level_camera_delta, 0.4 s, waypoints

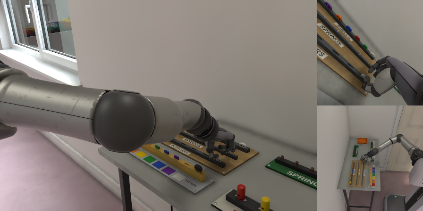R 143 455 731, 8 99 6, 82 -10 57, 4, tips 14 28 91, 15 52 92, 6 36 62, -8 34 55. Base. Camera 1265, -2 38 93, 100 5 0

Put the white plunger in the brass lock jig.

R500514500500500500501t500500500i500499500m500500499r500500500 B500500500
